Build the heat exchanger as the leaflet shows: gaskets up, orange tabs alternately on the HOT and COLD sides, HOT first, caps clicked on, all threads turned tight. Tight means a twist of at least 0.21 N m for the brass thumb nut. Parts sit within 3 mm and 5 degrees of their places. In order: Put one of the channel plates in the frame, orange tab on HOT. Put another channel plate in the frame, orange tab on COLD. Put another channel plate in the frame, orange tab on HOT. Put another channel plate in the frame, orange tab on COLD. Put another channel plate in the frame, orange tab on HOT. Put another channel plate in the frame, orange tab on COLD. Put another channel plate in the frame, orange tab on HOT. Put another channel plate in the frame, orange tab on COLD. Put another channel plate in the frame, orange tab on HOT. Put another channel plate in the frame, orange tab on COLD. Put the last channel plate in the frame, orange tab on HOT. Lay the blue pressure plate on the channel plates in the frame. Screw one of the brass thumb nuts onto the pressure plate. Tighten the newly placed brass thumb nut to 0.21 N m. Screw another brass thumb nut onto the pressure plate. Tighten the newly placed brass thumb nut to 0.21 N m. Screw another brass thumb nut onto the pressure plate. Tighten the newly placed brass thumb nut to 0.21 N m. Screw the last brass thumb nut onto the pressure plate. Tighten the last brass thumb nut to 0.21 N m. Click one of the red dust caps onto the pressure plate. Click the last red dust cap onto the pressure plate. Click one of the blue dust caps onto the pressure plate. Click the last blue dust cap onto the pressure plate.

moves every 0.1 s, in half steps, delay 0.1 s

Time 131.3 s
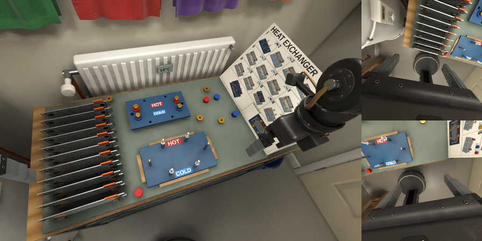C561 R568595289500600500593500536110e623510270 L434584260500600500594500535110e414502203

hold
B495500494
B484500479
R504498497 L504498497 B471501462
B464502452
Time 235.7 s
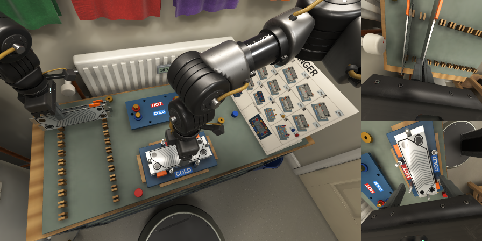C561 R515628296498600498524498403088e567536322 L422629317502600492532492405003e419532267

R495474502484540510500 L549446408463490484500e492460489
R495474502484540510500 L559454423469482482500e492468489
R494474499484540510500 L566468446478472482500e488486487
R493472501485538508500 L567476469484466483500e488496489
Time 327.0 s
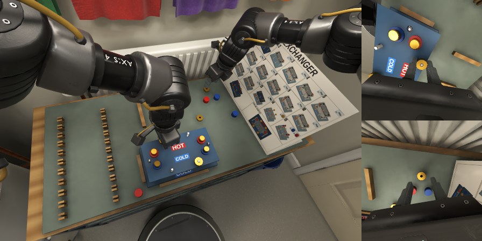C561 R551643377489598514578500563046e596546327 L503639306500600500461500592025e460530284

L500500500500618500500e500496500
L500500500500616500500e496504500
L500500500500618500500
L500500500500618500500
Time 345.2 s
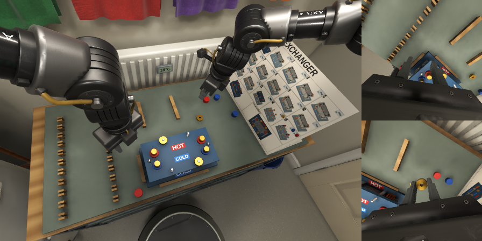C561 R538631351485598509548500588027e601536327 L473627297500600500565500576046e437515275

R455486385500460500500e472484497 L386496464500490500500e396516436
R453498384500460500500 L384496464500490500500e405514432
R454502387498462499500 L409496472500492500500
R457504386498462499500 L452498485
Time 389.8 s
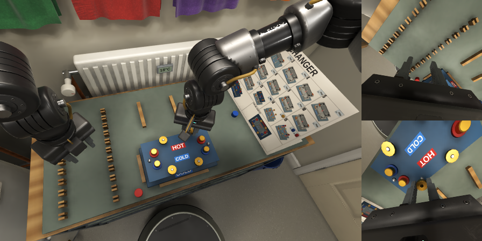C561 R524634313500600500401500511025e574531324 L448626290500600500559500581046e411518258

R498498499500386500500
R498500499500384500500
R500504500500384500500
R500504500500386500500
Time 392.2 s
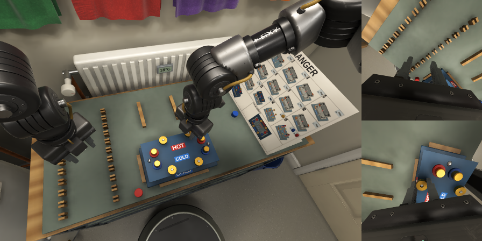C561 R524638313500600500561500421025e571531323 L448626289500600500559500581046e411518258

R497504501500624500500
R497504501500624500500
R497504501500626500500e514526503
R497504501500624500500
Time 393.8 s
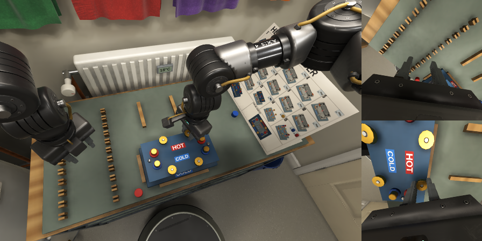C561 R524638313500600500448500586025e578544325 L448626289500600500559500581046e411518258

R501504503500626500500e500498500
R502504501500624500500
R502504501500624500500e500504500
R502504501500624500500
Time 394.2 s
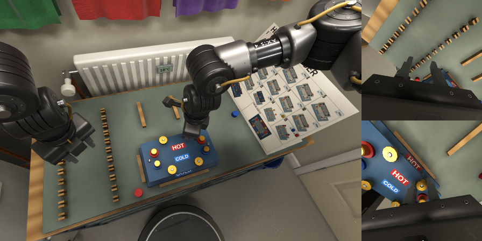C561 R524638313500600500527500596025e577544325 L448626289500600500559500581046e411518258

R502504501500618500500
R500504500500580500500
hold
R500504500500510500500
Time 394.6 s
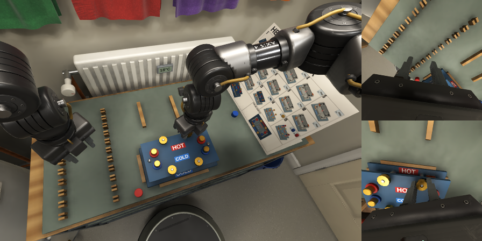C561 R524638313500600500579500561025e578547325 L448626290500600500559500581046e411518258

hold
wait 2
R500504500500500500511
hold
hold
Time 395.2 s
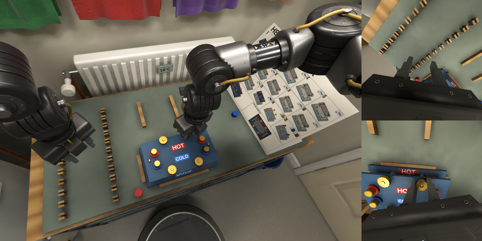C561 R524638313500600500580500559025e578547325 L448626289500600500559500581046e411518258

hold
hold
hold
R501498498500476500500e497486501
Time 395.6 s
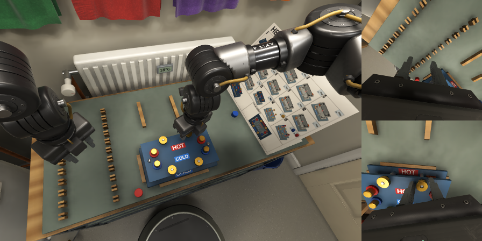C561 R524639313500600500580500560036e578548325 L448626290500600500559500581046e411518258

R501498498500434500500
R500500500500400500500
R500500500500386500500
R502500501500384500500e491476500
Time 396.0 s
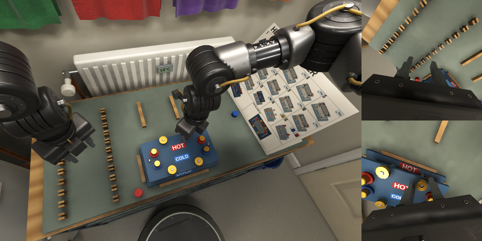C561 R524639313500600500554500584036e577545325 L448626290500600500559500581046e411518258

R500498500500382500500
R500498500500382500500
R501500498500382500500
R500500500500384500500e488472496
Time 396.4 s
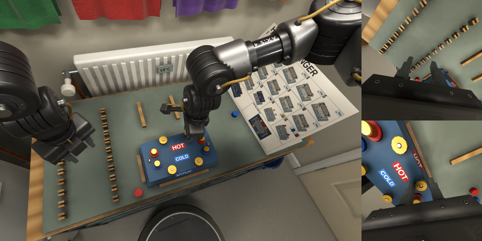C561 R524639313500600500479500598036e576540325 L448626290500600500559500581046e411518258

R500498500500382500500
R500498500500384500500
R500500500500382500500
R500500500500382500500e485474495
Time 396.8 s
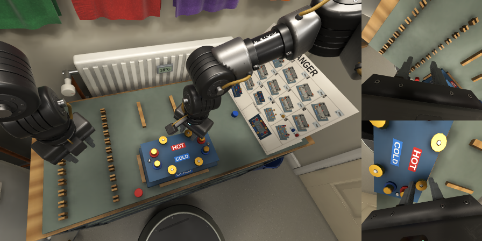C561 R524639313500600500416500555036e574536324 L448626290500600500559500581046e411518258

R500500500500384500500
R500498500500384500500
R500496500500384500500e497492501
R501500498500384500500
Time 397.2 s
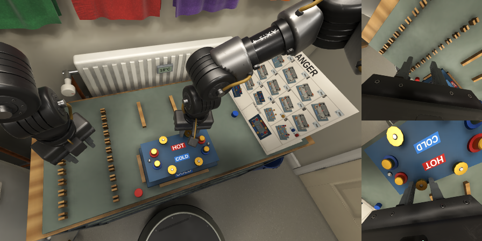C561 R524639313500600500402500479036e571531323 L447626290500600500559500581046e411519258

R503502499500382500500e504508502
R501504498500380500500
R500498500500384500500e505500503
R499496502500384500500
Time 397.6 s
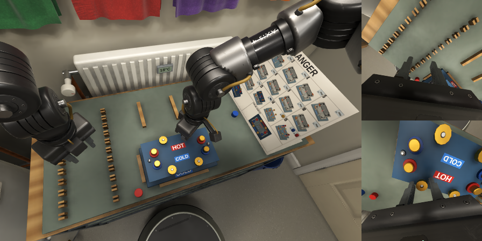C561 R524639313500600500446500416036e571531323 L448626290500600500559500581046e411518258

R500500500500384500500
R500500500500382500500e495486497
R500498500499382502500e504500500
R500498500500382500500
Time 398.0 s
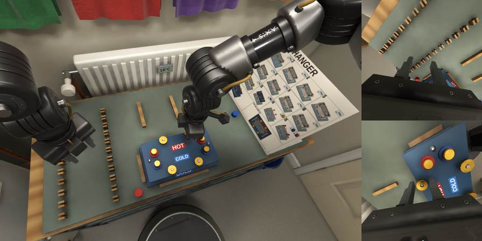C561 R524638313500600500521500402036e569529323 L448626290500600500559500581046e411518259

R500498500500382500500e502500501
R501500498500384500500
R501500498500384500500
R500500500500406500500
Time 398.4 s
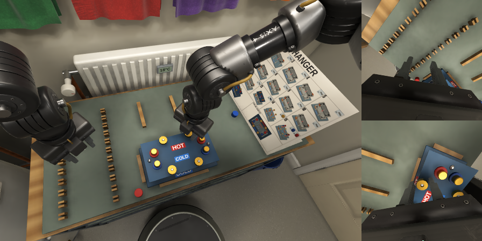C561 R524638313500600500584500446036e570529323 L448626290500600500559500581046e411518258

R500500500500446500500
hold
hold
R502500501500502500464
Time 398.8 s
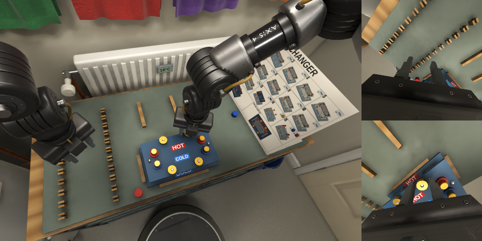C561 R524638313500600500599500486036e568527322 L447626290500600500559500581046e411518258

hold
hold
hold
hold
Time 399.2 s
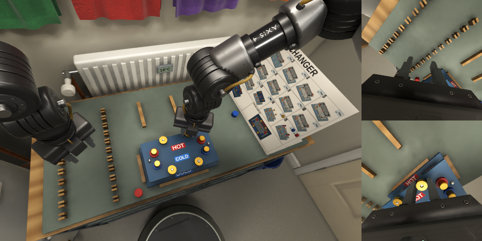C561 R524638313500600500599500485026e568527322 L448626290500600500559500581046e411518258

hold
R500500500500524500500
R500500500500566500500
R500500500500604500500
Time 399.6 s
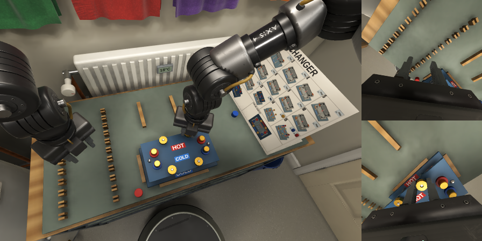C561 R524638313500600500597500476025e568527322 L448626290500600500559500581046e411518258

R500500500500620500500
R498500499500620500500
R498500499500620500500
R498500499500622500500
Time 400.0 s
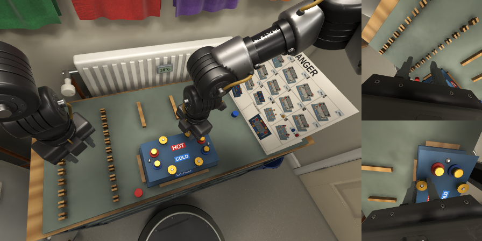C561 R524638313500600500552500415025e572532324 L448626290500600500559500581046e411518258

R497500501500620500500
R497500501500622500500
R497500501500620500500e513520502
R499500502500622500500
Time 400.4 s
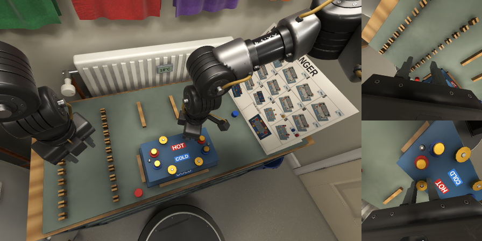C561 R524638313500600500475500403025e575538325 L448626290500600500559500581046e411518258

R499500502500622500500
R499500502500622500500
R499500502500620500500
R499500502500622500500
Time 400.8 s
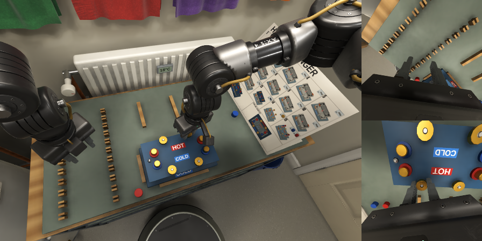C561 R524639313500600500413500452025e577542325 L448626289500600500559500581046e411518258

R499500502500622500500e500500500
R499500502500622500500
R499500502500620500500e500500500
R499500502500622500500e500498500
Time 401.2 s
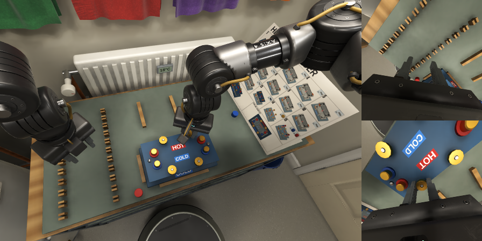C561 R524639313500600500405500530025e577544325 L448626289500600500559500581046e411518258

R501500503500620500500e502492501
R501500503500622500500e502494501
R501500503500622500500e502496501
R501500503500620500500
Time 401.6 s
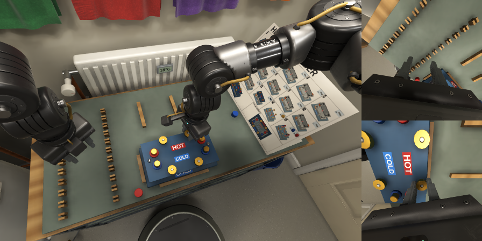C561 R524639313500600500456500590025e577544325 L447626289500600500559500581046e411518258

R501500503500620500500e500500500
R502500501500622500500e500498500
R502500501500622500500
R502500501500620500500
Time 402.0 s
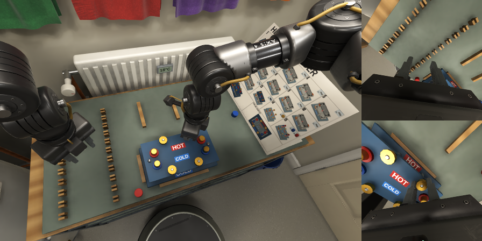C561 R524639313500600500535500594025e577544325 L448626290500600500559500581046e411518258

R500500500500620500500e503516499
R500500500500598500500e500502500
R500500500500554500500
hold
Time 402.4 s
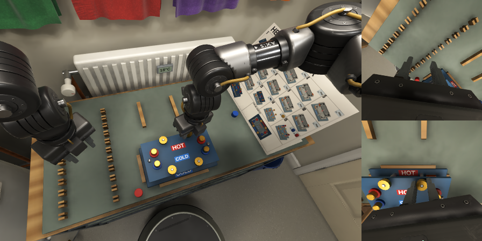C561 R524639313500600500587500548025e578547325 L448626290500600500559500581046e411518258

hold
hold
R500500500500500500511
hold
hold
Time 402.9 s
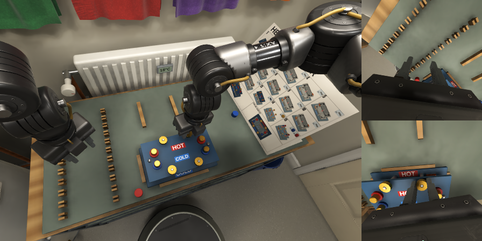C561 R524639313500600500589500545031e578547325 L448626290500600500559500581046e411518258

hold
R501498498500492500500
R501498498500456500500
R500500500500416500500
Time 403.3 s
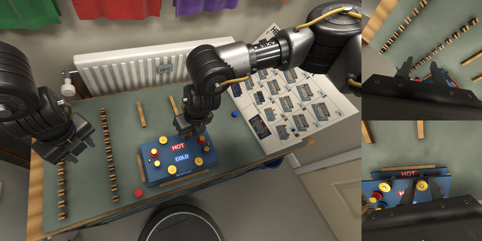C561 R524639313500600500587500549036e578547325 L448626290500600500559500581046e411518258

R500500500500390500500e491476500
R500500500500384500500
R500498500500384500500
R500500500500382500500e489476499
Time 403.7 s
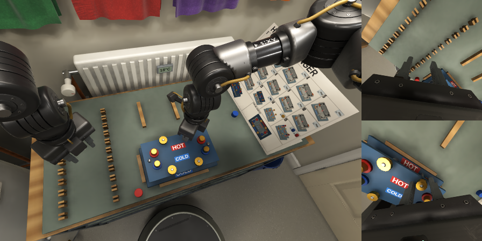C561 R524639313500600500534500594036e577543325 L448626290500600500559500581046e411518258

R500498500500382500500
R500500500500382500500
R500498500500382500500e487474498
R500500500500384500500
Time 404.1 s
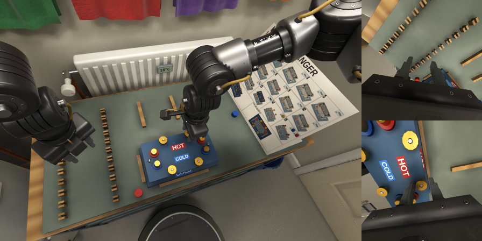C561 R524639313500600500457500590036e575538325 L448626290500600500559500581046e411518258

R500500500500382500500
R501500498500382500500e487476495
R500498500500384500500
R500498500500384500500e487474495
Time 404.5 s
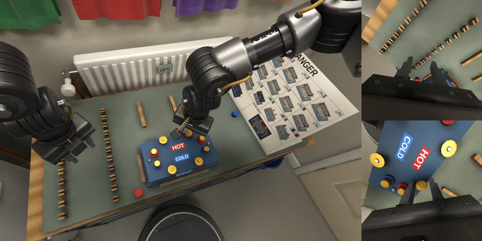C561 R524639313500600500406500534036e572534324 L448626290500600500559500581046e411518258

R500498500499382502500e498490499
R501500498499382502500
R503502499500384500500e500502500
R500500500500384500500
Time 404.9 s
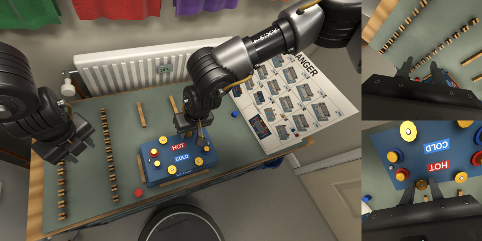C561 R524639313500600500410500457036e571531324 L448626290500600500559500581046e411518258

R500500500500382500500e500498500
R500500500500382500500e502504501
R500498500500382500500
R500500500500384500500e504504502
